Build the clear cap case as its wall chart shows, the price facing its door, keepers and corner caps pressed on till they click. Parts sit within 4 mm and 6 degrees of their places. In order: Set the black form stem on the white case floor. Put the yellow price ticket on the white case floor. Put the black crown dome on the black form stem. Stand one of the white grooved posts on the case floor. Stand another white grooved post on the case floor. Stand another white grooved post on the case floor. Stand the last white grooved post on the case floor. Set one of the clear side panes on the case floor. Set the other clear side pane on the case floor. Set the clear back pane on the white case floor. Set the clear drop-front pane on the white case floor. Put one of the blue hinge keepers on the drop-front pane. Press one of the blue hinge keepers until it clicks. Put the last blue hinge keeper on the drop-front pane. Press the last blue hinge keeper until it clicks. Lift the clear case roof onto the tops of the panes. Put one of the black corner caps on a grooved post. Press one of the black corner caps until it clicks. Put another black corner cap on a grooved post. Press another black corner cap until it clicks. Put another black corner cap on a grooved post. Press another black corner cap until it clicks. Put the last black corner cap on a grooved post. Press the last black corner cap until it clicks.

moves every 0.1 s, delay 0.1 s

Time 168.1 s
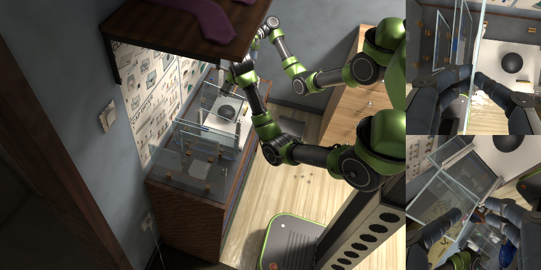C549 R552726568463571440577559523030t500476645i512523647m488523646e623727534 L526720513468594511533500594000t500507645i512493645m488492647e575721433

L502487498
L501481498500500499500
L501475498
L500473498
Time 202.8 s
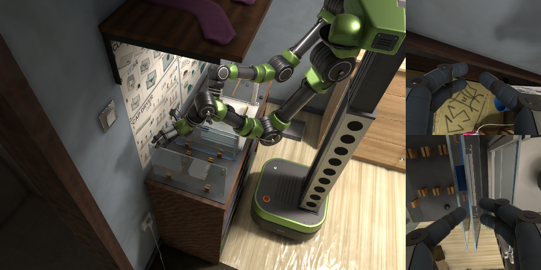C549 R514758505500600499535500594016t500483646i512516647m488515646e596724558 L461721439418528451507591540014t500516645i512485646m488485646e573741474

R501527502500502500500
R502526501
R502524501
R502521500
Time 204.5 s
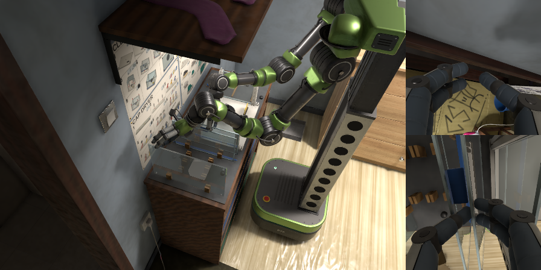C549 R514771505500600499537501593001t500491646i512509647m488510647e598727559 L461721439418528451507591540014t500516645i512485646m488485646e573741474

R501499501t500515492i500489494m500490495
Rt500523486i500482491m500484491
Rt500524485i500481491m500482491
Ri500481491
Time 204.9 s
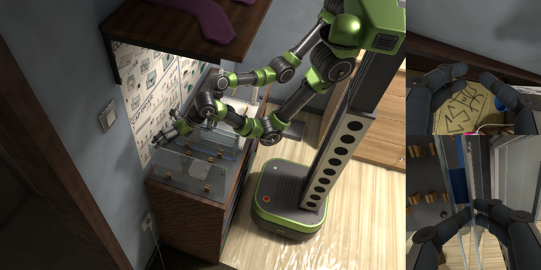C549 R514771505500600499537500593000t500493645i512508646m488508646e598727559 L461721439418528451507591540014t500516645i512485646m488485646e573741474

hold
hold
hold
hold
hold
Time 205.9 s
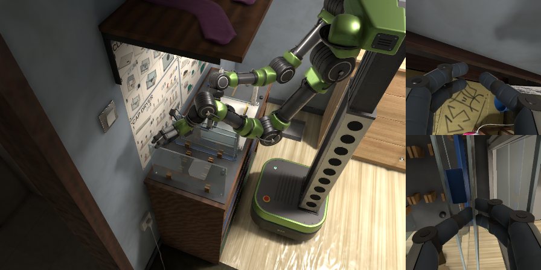C549 R514771507500600499537500593000t500494644i512508646m488508646e599728559 L461721439418528451507591540014t500516645i512485646m488485646e573741474

R506477512
R505468509t500521488i500480490m500482491
R503456505
R502445503
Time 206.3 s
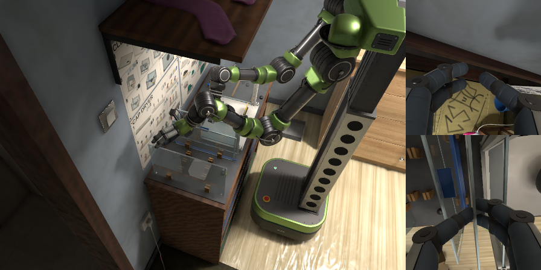C549 R516763511500600499537501593000t500494644i512508647m488508646e599729561 L461721439418528451507591540014t500516645i512485646m488485646e573741474

R502439501
R502435501 L502499502
R502435501 L506500513499504501500
R501435501 L511501526498508501500
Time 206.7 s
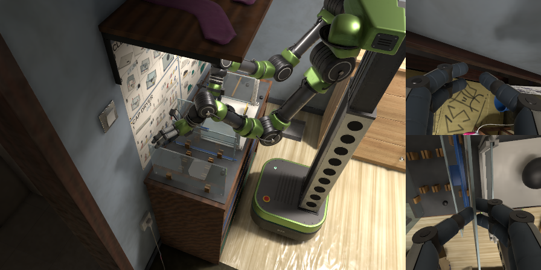C549 R516743511500600499537501593000t500494644i512508647m488508646e595725560 L461721439417528451507591540014t500516645i512485646m488485646e573741474

R502435501 L518502544496514502500
R502435503500501500500 L524502557495519503500
R502437514499504502500 L528502568495523503500
R502442529499509503500 L530502572495524503500
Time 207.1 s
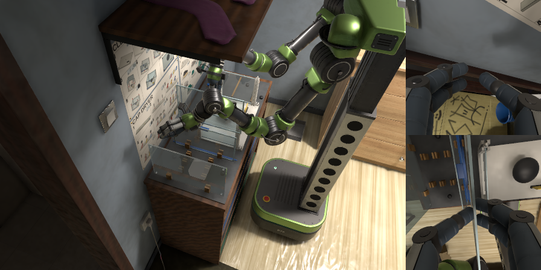C549 R516719512500600499538501592000t500494644i512508647m488508646e587715557 L467722458408524467512593534014t500516645i512485646m488485646e583746479

R503452549498515504500 L531503573494525503500
R504463564498520503500 L531503574494525504500
R506479574498523502500i500479489 L531504574494525504500
R507493578499526500500 L531503574495525504500
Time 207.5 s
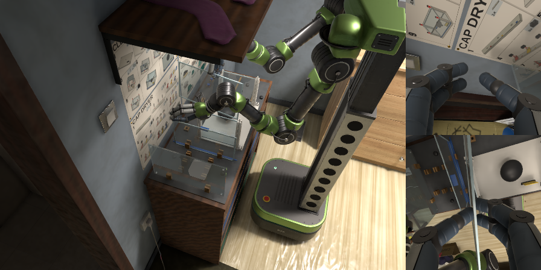C549 R516706528496600497553505585000t500494644i512508647m488508646e585714561 L475723480402519490516596524014t500516645i512485646m488485646e593749482

R509504579500527498500 L531503573495526504500
R510511579501527498500 L531503573495526504500
R510513579501526498500 L532503572494526504500
R511514579501525499500 L532503572495526504500
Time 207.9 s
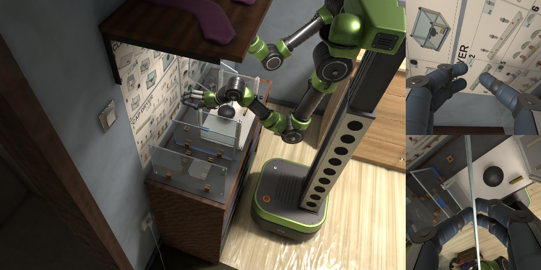C549 R518708554496600497576505564000t500494644i512508647m488508646e586719574 L485725505403515517518598513014t500516645i512485646m488485646e603752485

R511511580502523500500 L534502572495526504500
R512508580502522501500 L535502571495526505500
R511502581502521502500 L537501570495526505500
R511497580502521503500 L538501569495526505500
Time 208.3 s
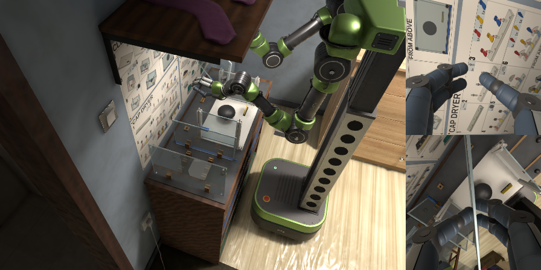C549 R521712581496600499591504541000t500494644i512508647m488508646e590725586 L496726530411513544515599502014t500516645i512485646m488485646e609752485

R511493580503520503500 L539500569495526506500
R511491579502518502500 L540499568495526506500
R511489579502517502500 L542499567495526506500
R511488579501517501500t500520489 L543498566496525506500
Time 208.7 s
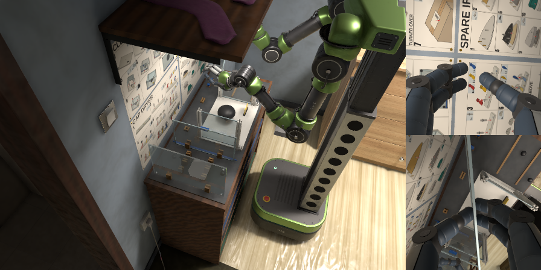C549 R524710611493600502598506518000t500494644i512508647m488508646e593726602 L510726557430511570507599491014t500516645i512485646m488485646e611752487

R512488579501516500500 L544498566496525506500
R514489579500515500500 L545497565496525506500
R517491578500515500500 L545497565495525507500
R519492578500514500500 L545497564495524507500
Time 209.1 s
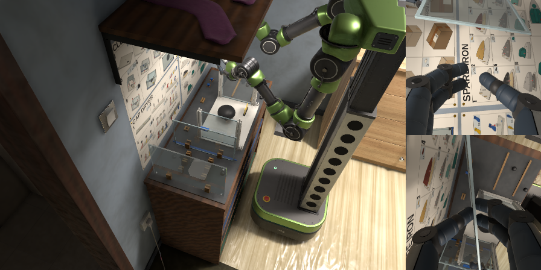C549 R527706638494600503600506499000t500494644i512508647m488508646e594722616 L525725580452511587496599486014t500516645i512485646m488485646e608752490

R522493577501514500500 L545497565496524507500
R523493577501513500500 L545497565496524507500
R524494576502514501500 L545497565496524507500
R524495575502514501500 L545496564496524507500
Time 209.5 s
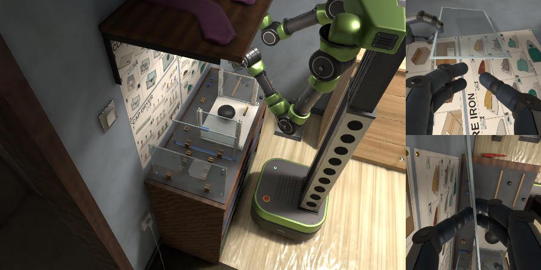C549 R533705662494600504599506485000t500494644i512508647m488508646e596719626 L539725600473512595485597483014t500516645i512485646m488485646e605751496

R524496573502514501500 L544496562496523506500
R523496568502513500500 L542496557496521506500
R520496555501511500500 L535497546497517505500
R516497540501508500500 L527497533498513504500
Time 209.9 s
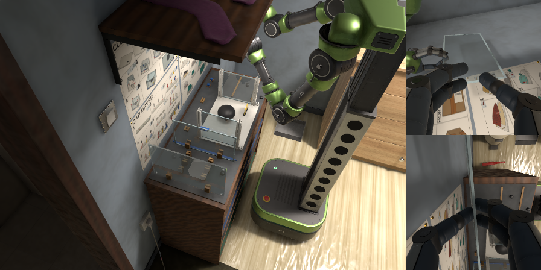C549 R541704687495600506595507470000t500494644i512508647m488508646e601715638 L553724622497516599474595484014t500516645i512485646m488485646e600747508

R510497522 L517498518499508502500
Ri500478488m500482490 L508498507
hold
hold
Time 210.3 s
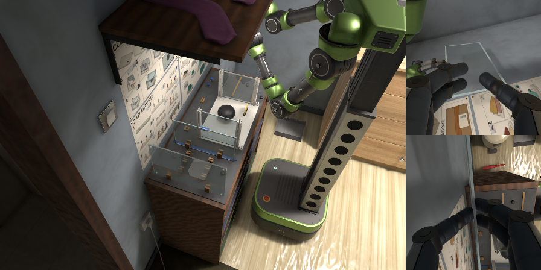C549 R544704695495600506593507465000t500494644i512508647m488508646e604712642 L559724629506517598470594485014t500516645i512485646m488485646e599745514

R501498498
hold
hold
L501499498
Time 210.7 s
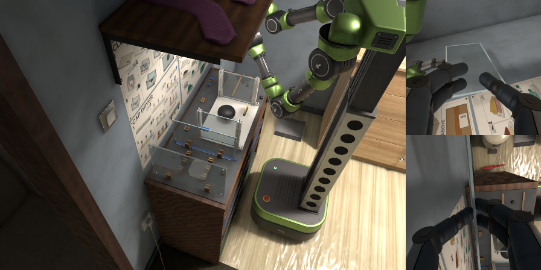C549 R544704695495600507593507465000t500494644i512508647m488508646e604712642 L559724629506517598470594485014t500516645i512485646m488485646e598745515

R501498497 L500499496
R500498496
hold
hold
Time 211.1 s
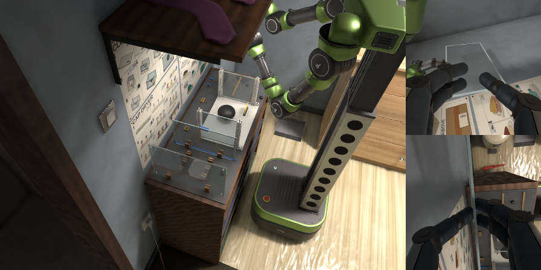C549 R544704695495600507593507465000t500494644i512508647m488508646e604713642 L559724628506517598470594485014t500516645i512485646m488485646e598745514

hold
hold
B500502500
Rt500519490 B499507500
B498515500
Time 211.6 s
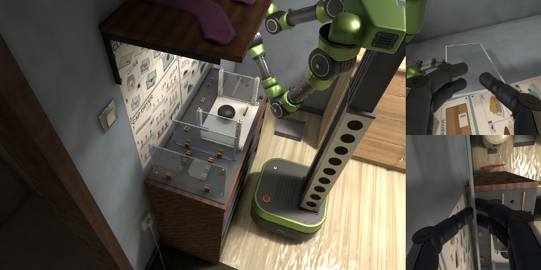C549 R543704695495600506593507465000t500494644i512508647m488508646e603713642 L559724628506517598470594485014t500516645i512485646m488485646e598745514

B497523500
B496532500
B494539500
B493546500
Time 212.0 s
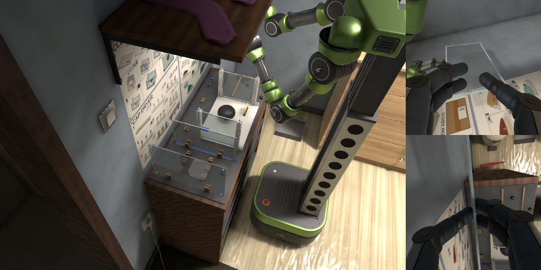C549 R541704684495600506593507465000t500494644i512508647m488508646e600713628 L556724617506518598470594485014t500516645i512485646m488485646e595745500

B493552500
B493558500
B492563500
B491566500
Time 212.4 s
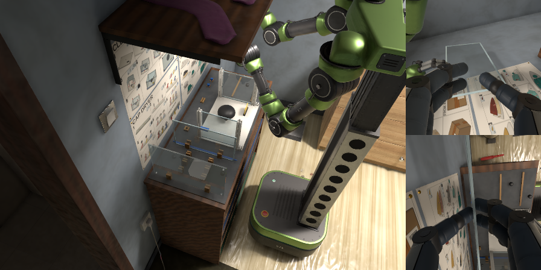C549 R537704664495600506593507465000t500494644i512508647m488508646e596713612 L552724598506517598470594485014t500516645i512485646m488485646e591745484

B490569500
B490571500
B490572500
B491571500
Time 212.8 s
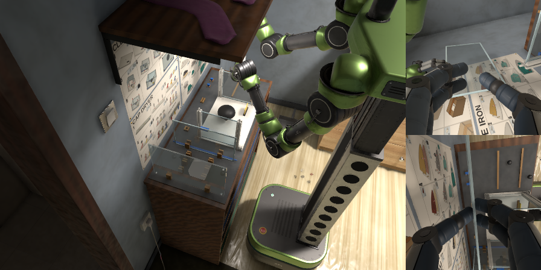C549 R530704635495600507593507465000t500494644i512508647m488508646e590713583 L545724569506517598470594485014t500516645i512485646m488485646e585745455

R501499499 B491569500
B491567500
B491564501
B492560501
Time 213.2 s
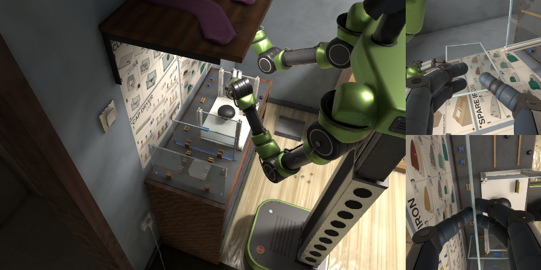C549 R523704606495600507593507465000t500494644i512508647m488508646e583713554 L538724540506517598470594485014t500516645i512485646m488485646e578745426

B492555500
B493549500
Ri500478487 L501500500 B494542500
B496535500
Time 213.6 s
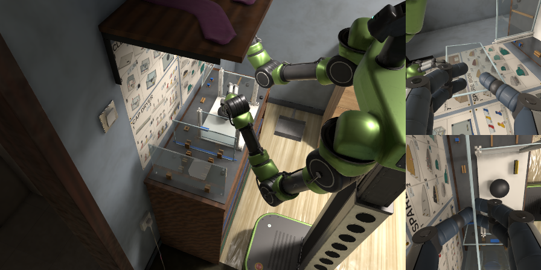C549 R518704582495600507593507465000t500494644i512508647m488508646e578713530 L533723516506517598470594485014t500516645i512485646m488485646e573745402

B497527500
B498519500
B498511500
hold
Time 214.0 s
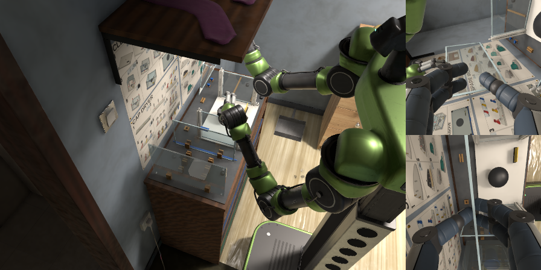C549 R514704570495600507593507465000t500494645i512507646m488508646e575713518 L529724503506517598470594485014t500516645i512485646m488485646e570745390

hold
hold
hold
hold
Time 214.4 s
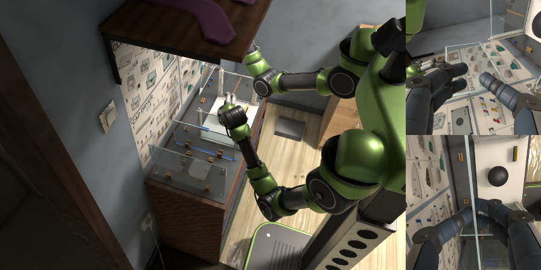C549 R515704570495600507593507465000t500494645i512507646m488508646e575713517 L530724503506517598470594485014t500516645i512485646m488485646e570745389

hold
hold
hold
hold
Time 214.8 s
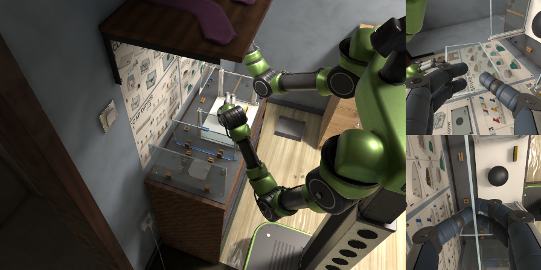C549 R514704569495600507593507465000t500494645i512507646m488508646e575713517 L529724503506517598470594485014t500516645i512485646m488485646e570745389

R496500491500500496500
R491502482499499493500
R486504473498499490500
R485507472498499489500
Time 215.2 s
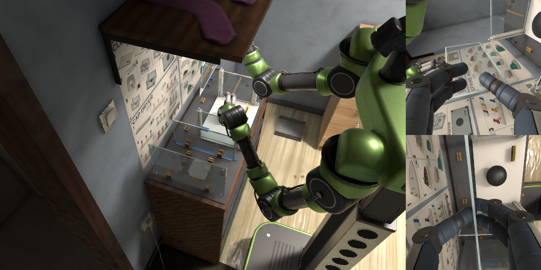C549 R514705568498600506594504465000t500494645i512507646m488508646e573712516 L530724503506517598470594485014t500516645i512485646m488485646e570745389

R489512478499499492500
R495516488
R500513495
hold
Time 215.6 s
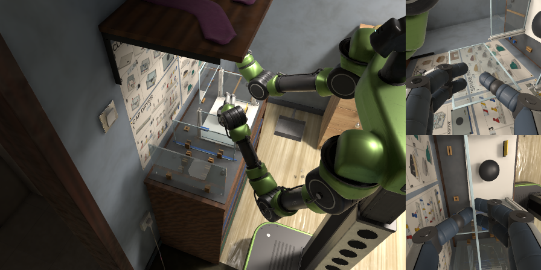C549 R509709560508600504594494467000t500494645i512507646m488508646e569712512 L529724503506517598470594485014t500516645i512485646m488485646e570745389

hold
hold
hold
hold
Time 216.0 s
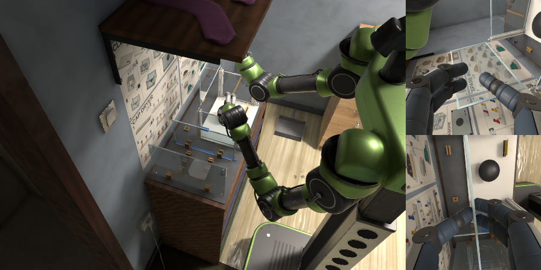C549 R510711560508600504594494467000t500494645i512507646m488508646e570713511 L530724503506517598470594485014t500516645i512485646m488485646e570745389

hold
R502498498502502499500
R502497498503503499500
R502497497
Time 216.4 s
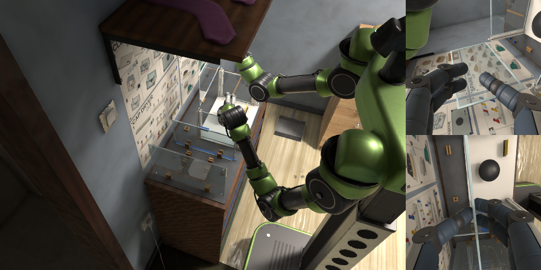C549 R510711560508600505594494466000t500494645i512507646m488508646e569713511 L530724503506517598470594485014t500516645i512485646m488485646e570745389

hold
hold
hold
hold
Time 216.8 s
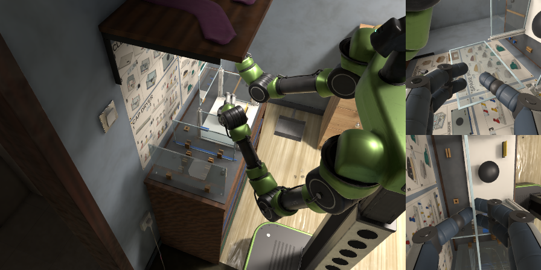C549 R510711560509599506593494464000t500494645i512507646m488508646e569714510 L530724503506517598470594485014t500516645i512485646m488485646e570745389

R501499499
R500501499501500499500
R500503498
R500504498
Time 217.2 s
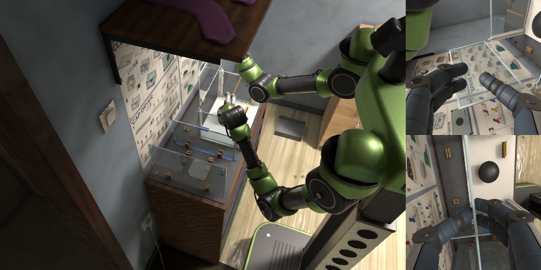C549 R510711560510599507593493464000t500494645i512507646m488508646e569714510 L530724503506517598470594485014t500516645i512485646m488485646e570745389

R500505497
R500505497
R501505497
R501504497
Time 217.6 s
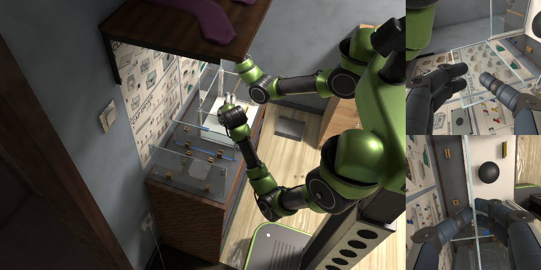C549 R510713560510599507593493464000t500494645i512507646m488508646e570715509 L530724503506517598470594485014t500516645i512485646m488485646e570745389

R501504497
R500504497
R500505498
R500504498
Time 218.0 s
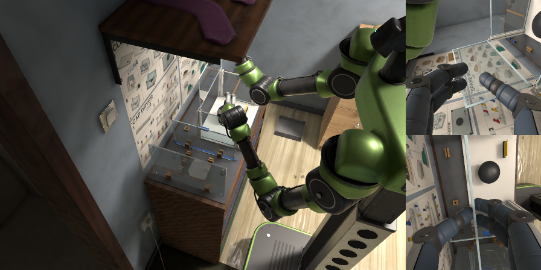C549 R510715560510599507593493464000t500494645i512507646m488508646e570716509 L530724503506517598470594485014t500516645i512485646m488485646e570745389

R501504498500500500500
R502503499499500501500
R503503501498500501500
R503503503497500501500
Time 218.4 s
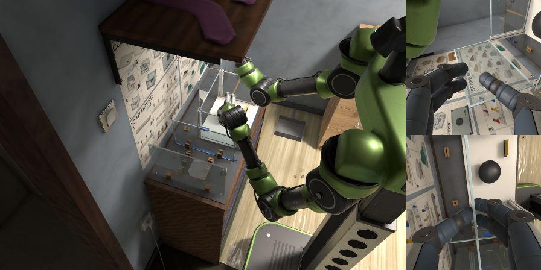C549 R509717560510599506593493464000t500494645i512507646m488508646e571717508 L530724503506517598470594485014t500516645i512485646m488485646e570745389

R503503503497500501500
R503502503498500501500
R502502502498500501500t500519491i500477487
R502503501
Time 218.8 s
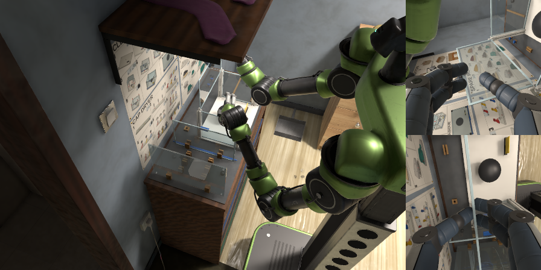C549 R510719561509600503593493464000t500494645i512507646m488508646e572717509 L530724503506517598470594485014t500516645i512485646m488485646e570745389

R501503500
hold
hold
hold
